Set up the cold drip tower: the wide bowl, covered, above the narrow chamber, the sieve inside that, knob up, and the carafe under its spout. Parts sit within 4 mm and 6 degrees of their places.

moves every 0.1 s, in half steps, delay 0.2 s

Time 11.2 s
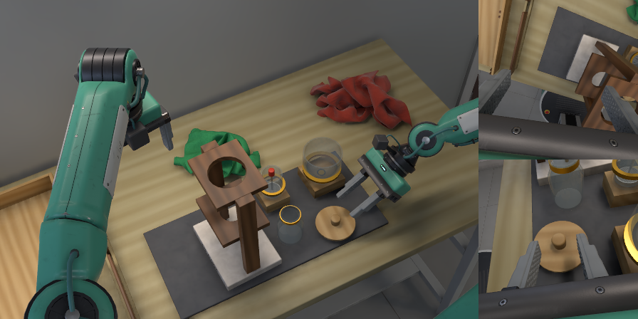C552 R539776432426558465456499590043e662704457 L441707411499600500580501560110e441664319

R499502498
R491508493
R484516489
R479522486
R477524485
R480520488
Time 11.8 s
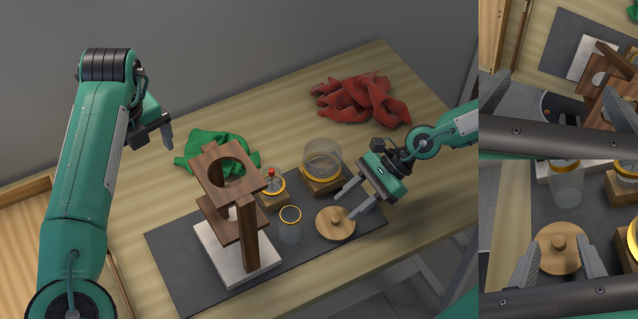C552 R537779431426558465456499590043e660705458 L441707411499600500580501560110e441664319

R486516490
R490514491
R491508493
R497502497
hold
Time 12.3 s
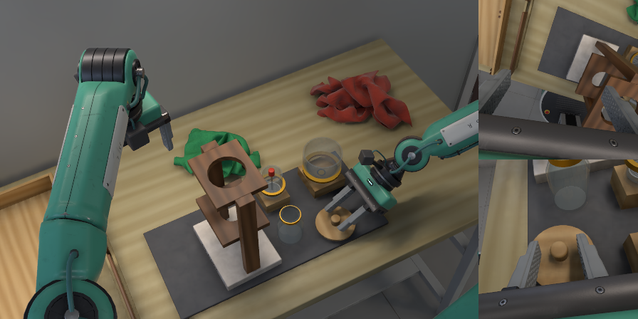C552 R532784428427558465456499590043e653708460 L441707411499600500580501560110e441664319

R501498498500500500471
R501498498
hold
hold
R501496498
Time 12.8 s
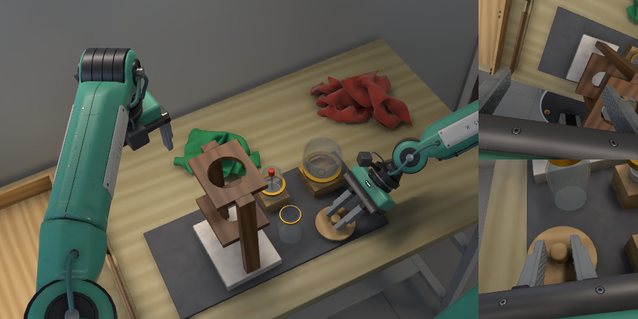C552 R531785428427558465456499590020e652708460 L441707411499600500580501560110e441664319

R501484498
R501468498
R499440502499502502500
R498416508499504502500
R494400515499506502500e509432496
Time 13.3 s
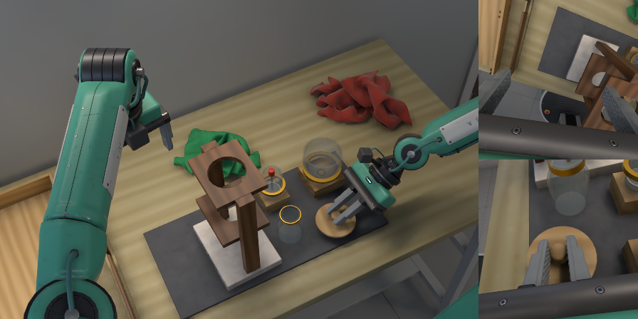C552 R531780428426558465456499590020e652706460 L441707411499600500580501560110e441664319

R492396523498508501500
R491412533497510503500
R492434545499510504500
R492462560499510504500
R490482574499510504500
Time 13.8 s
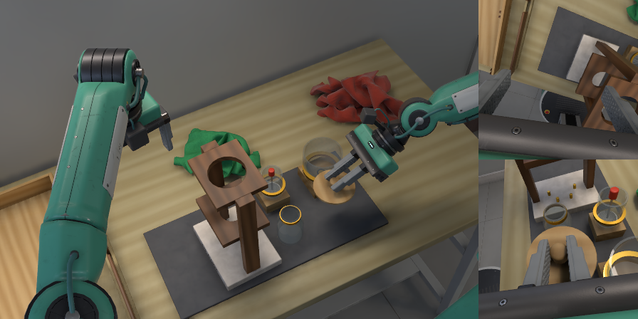C552 R529756435423555470463500593020e657690458 L441707411500600500580501560110e441664319

R489502584499510502500
R489512584499510502500
R492512564
R496508538501504502500
R500502516
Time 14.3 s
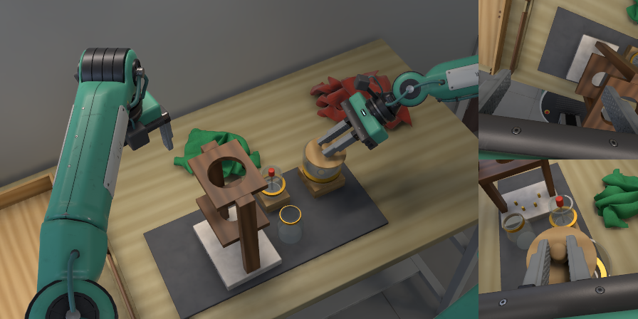C552 R526755456419554476471500596020e659695458 L441707411499600500580501560110e441664319

hold
R501498498
hold
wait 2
R499502498
R499506498
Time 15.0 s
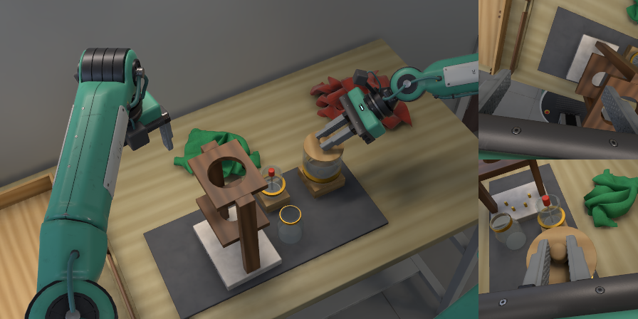C552 R526756459418553477472499596020e658698459 L441707411499600500580501560110e441664319

R499508498
R499510498
R501510498
R504510499
R502510499501500496500
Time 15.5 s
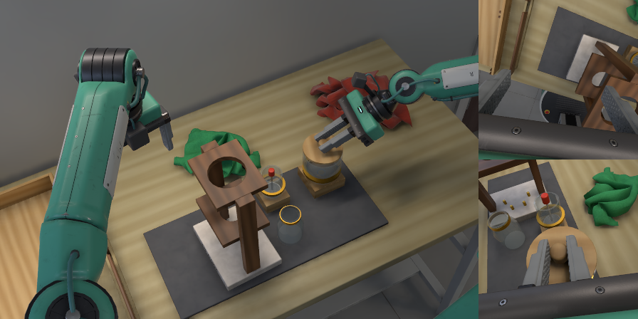C552 R526758459418553477472499596020e658700459 L441707411499600500580501560110e441664319

R499508498502500492500
R499504498502500492500e480476505
R499502498502500494500e484486504
Re491494502
hold
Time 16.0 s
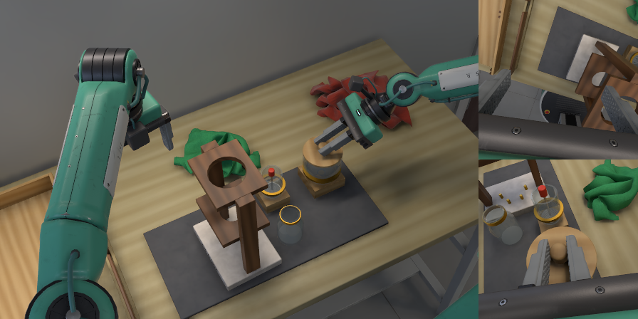C552 R526760459421556477472499596020e655697459 L441707411499600500580501560110e441664319

hold
hold
hold
hold
R501500496500500500514
hold
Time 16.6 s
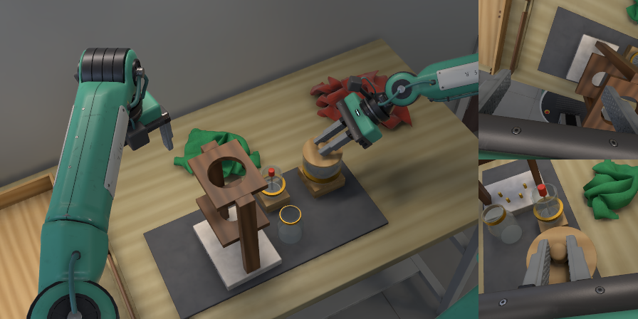C552 R525761459421557478472499596020e655696459 L441707411499600500580501560110e441665319

hold
hold
R504492499
R510482503
R510476501
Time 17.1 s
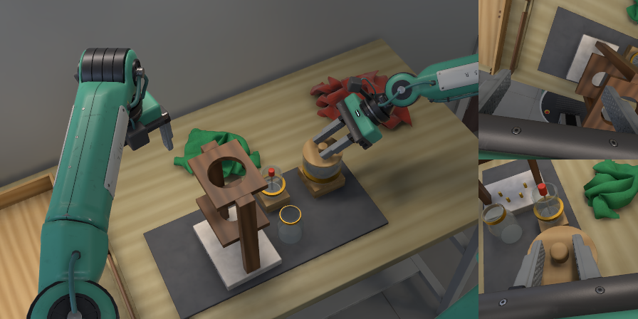C552 R526761459421557478472499596034e655696459 L441707411499600500580501560110e441665319

R507474498499500502500
R496476484499500504540
R479478465498500508540
R469486441497500512529
R470496423496502513500
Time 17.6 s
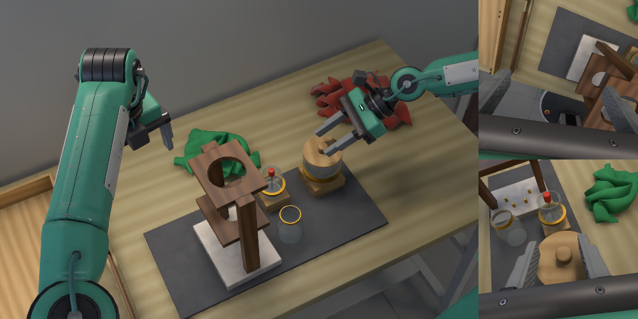C552 R526755458420556477472499596057e657695459 L441707411499600500580501560110e441665319

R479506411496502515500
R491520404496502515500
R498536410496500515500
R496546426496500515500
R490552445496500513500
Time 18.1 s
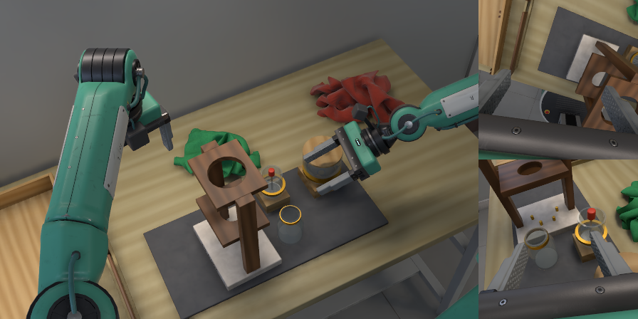C552 R520757436413544477474500596075e653696460 L441707411499600500580501560110e441665319

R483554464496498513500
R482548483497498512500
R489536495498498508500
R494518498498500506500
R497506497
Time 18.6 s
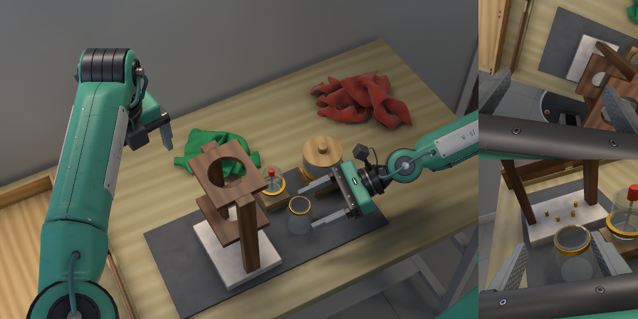C552 R517771426409533475473500596075e651719459 L441707411500600500580501560110e441665319

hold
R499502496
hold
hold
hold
